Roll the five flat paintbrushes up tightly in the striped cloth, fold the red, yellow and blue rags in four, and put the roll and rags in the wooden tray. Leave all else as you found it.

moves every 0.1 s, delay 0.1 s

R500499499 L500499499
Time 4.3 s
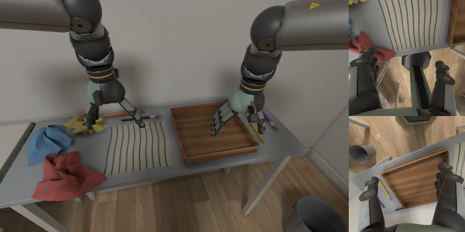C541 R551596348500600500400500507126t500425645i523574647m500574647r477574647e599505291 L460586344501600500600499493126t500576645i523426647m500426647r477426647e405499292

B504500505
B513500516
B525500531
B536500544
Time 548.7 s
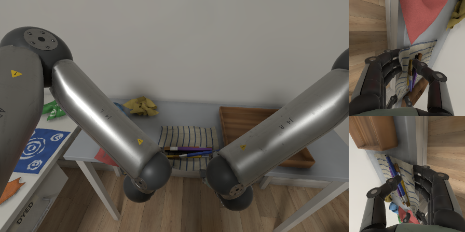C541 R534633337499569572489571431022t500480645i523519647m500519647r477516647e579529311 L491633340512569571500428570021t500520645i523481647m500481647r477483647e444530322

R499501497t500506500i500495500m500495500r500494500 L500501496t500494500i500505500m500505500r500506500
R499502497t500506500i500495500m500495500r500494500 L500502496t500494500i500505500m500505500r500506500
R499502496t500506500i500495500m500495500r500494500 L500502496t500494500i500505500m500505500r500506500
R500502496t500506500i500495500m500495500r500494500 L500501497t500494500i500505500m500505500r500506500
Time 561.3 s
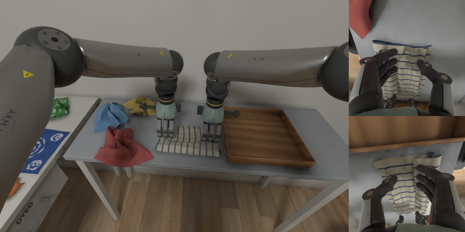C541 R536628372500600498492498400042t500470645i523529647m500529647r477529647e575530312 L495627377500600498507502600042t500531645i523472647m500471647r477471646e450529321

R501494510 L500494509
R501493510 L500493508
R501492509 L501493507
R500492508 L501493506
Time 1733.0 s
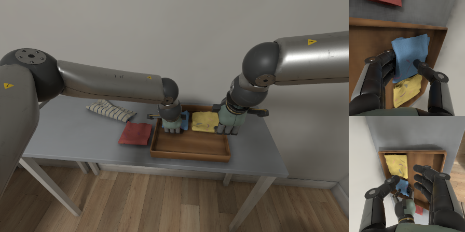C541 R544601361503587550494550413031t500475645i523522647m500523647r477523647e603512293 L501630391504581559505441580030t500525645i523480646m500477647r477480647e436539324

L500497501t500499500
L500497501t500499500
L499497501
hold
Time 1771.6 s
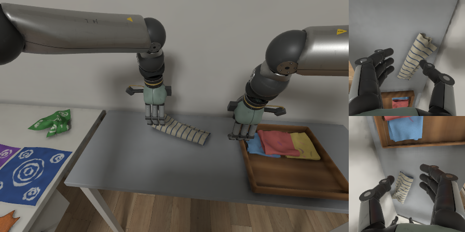C541 R553602357500595533493533406060t500461645i523538647m500538647r477539647e610513290 L488605375504599510507489599060t500539645i523461647m500461647r477461647e432517316

R478509510493500503500t500488500i500511500m500511500r500511500 L502507506497501499500t500512500i500489500m500489500r500489500
R478509509493500503500 L502507506497500498500t500508500
R478509509492500503500i500504499 L501508506497500498500
R478509510492499503500 L501508506497500498500
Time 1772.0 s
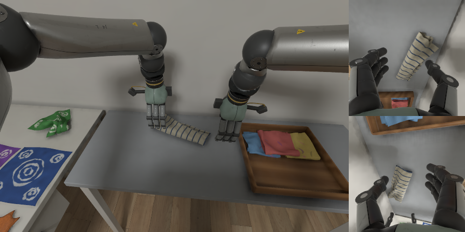C541 R543607361496597522492521403086t500448645i523552647m500551647r477552647e601516297 L488609378506600505507494600087t500553645i523448647m500448647r477448647e436520318

R479509510493499503500e473507516 L502507506498500498500
R479509509493500503500 L502507506498500498500
R478509509493500502500 L502506506497501498500
R478509509493499503500 L502507506497500498500
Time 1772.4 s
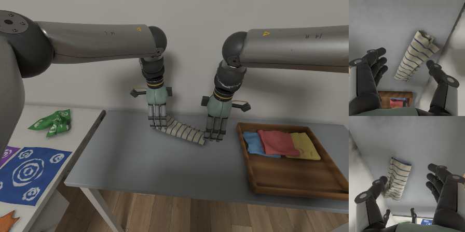C541 R534611366492599510492509401089t500446645i523553646m500553647r477553647e590519304 L489612381509600501507498600089t500554645i523447647m500447647r477447647e439524319

R480509508494500503500 L501507505498500499500
R484508507495500502500 L501505504498500499500
R489504505496500501500 L501503502
R493502502498500501500 L501502501
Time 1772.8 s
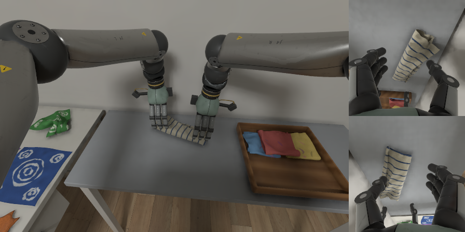C541 R525615369488599500492499400089t500446645i523553646m500553647r477553647e578524309 L490615383511599497507502600090t500554645i523447647m500447647r477447647e444527321

R497501500 L500500500500500500500
R499500499500500500500
L500499498
hold
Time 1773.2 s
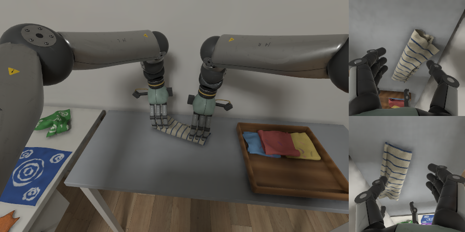C541 R523616370488599498492497400089t500446645i523553646m500553647r477553647e575525310 L490616384512599496507503600090t500554645i523447647m500447647r477447647e445528321

hold
R501500499 L501501499
R502502500 L501503499499500500500
R502506500499500500500 L502506499
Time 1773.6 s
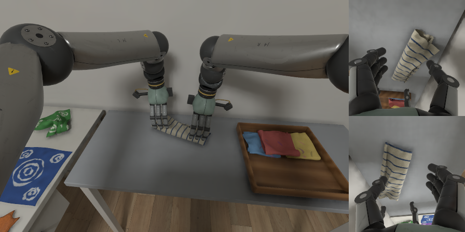C541 R523616370488599498492497400089t500446645i523553646m500553647r477553647e575526310 L490616384512599496507503600090t500554645i523447647m500447647r477447647e445528321

R502509501498500501500 L503508499499500500500
R503512501 L504511499498500500500
R504513502499500500500 L504513499
R504514502499500500500 L504513499499500500500
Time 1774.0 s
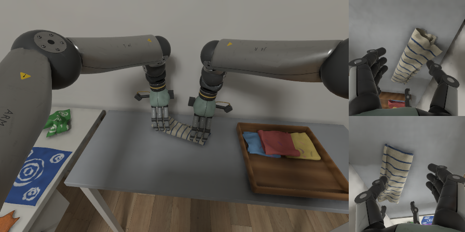C541 R524620371487599496493495400089t500446645i523553646m500553647r477553647e574528311 L492620384512599494507506600090t500554645i523447647m500447647r477447647e448531322

R502514501499500500500 L503513499499500500500
R501514500499500500500 L502513499
R500513500 L501513499
R500512499 L501512499
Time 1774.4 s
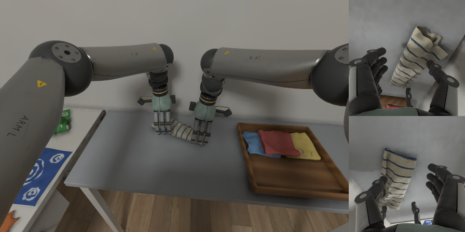C541 R525627372487599494493493401089t500446645i523553646m500553647r477553647e573532313 L493626384512599492507507599090t500554645i523447647m500447647r477447647e451536323

R500510499 L500510499
R501508499 L500507498
R500504499 L500503499
R500501498
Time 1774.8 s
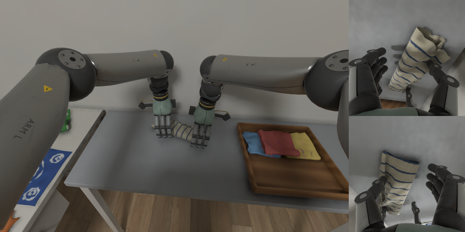C541 R525632372487599494493493401089t500446645i523553646m500553647r477553647e572536314 L493631385512599492507507599090t500554645i523447647m500447647r477447647e452539324

L499500498
hold
R500499499 L500499498
hold
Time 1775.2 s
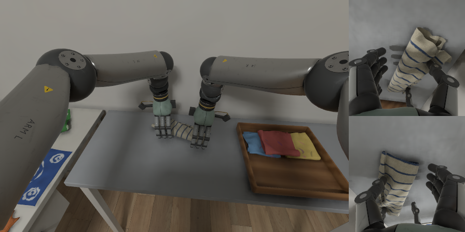C541 R525632372487599494493493401089t500446645i523553646m500553647r477553647e573536314 L493632385512599492507507599090t500554645i523447647m500447647r477447647e452539324

hold
hold
R499499498
hold
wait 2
